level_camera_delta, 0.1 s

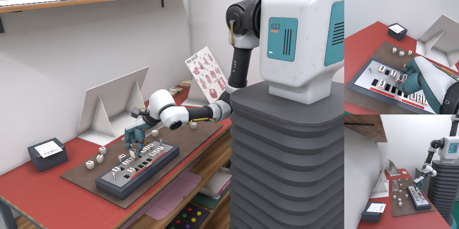R -179 530 907, -16 97 -20, -78 0 63, 10, tips 15 28 124, 15 63 125, 7 44 64, -9 41 58, -21 40 52. Base. Camera 637, -3 40 92, 100 7 0

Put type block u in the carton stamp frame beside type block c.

R520523488500494500490t501514496i502486496m500501499r499501498l500500500 B500500500
